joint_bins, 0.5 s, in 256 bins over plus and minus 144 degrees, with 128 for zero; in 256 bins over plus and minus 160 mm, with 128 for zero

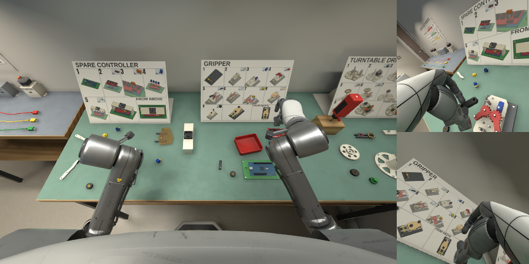R joints -1 23 -17 134 -16 -69 38, 550 -307 1042, 49 -9 -87, 85 -15 50, 7, tips 17 34 122, 18 68 124, 7 47 80, -11 43 71. L joints -5 15 -20 137 -29 -112 63, 409 334 970, 7 3 -100, -57 -82 -7, 1, tips 18 -38 122, 19 -62 124, 7 -48 70, -11 -45 62. Torso joints 843. Base. Head 0 55. Camera 125 -1 1531, 57 0 -82, 0 -100 0

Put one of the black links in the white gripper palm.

128 128 128 128 128 128 128 16 128 128 128 128 128 128 128 128 128 128 128 128 123 126 127 123 126 133 134 0 128 128 128 128 128 128 128 128 128 128 128 128 128 128 128 128 128 128
